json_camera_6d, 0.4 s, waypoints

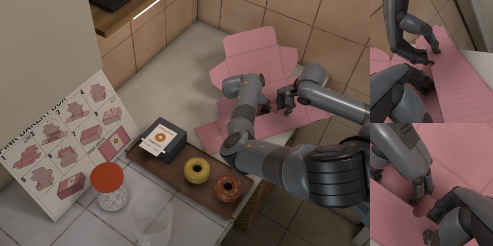R 370 -42 1399, 6 81 58, -34 -53 78, 7, tips 17 36 121, 25 58 123, 6 60 123, -14 60 121. L 263 -28 1421, 0 62 79, -87 39 -31, 74, tips 16 0 123, 28 -91 125, 6 -91 124, -13 -40 66. Base. Camera 1995, 1 -63 -78
{"right": {"position": [0.370, -0.042, 1.399], "rotation": [-0.937, 0.249, -0.244, -0.342, -0.530, 0.776], "gripper": 0.007, "thumb": [0.017, 0.036, 0.121], "index": [0.025, 0.058, 0.123], "middle": [0.006, 0.060, 0.123], "ring": [-0.014, 0.060, 0.121]}, "left": {"position": [0.263, -0.028, 1.421], "rotation": [0.501, 0.680, -0.536, -0.866, 0.394, -0.309], "gripper": 0.074, "thumb": [0.016, 0.000, 0.123], "index": [0.028, -0.091, 0.125], "middle": [0.006, -0.091, 0.124], "ring": [-0.013, -0.040, 0.066]}, "base": [0.000, 0.000, 0.000]}

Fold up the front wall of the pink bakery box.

{"right": {"position": [0.370, -0.040, 1.399], "rotation": [-0.938, 0.254, -0.238, -0.340, -0.528, 0.778], "gripper": 0.004, "thumb": [0.022, 0.039, 0.121], "index": [0.025, 0.062, 0.124], "middle": [0.006, 0.063, 0.124], "ring": [-0.014, 0.065, 0.121]}, "left": {"position": [0.260, -0.020, 1.430], "rotation": [0.499, 0.671, -0.548, -0.866, 0.393, -0.308], "gripper": 0.072, "thumb": [0.017, -0.002, 0.124], "index": [0.028, -0.091, 0.125], "middle": [0.006, -0.091, 0.125], "ring": [-0.013, -0.040, 0.066]}, "base": [0.000, 0.000, 0.000]}
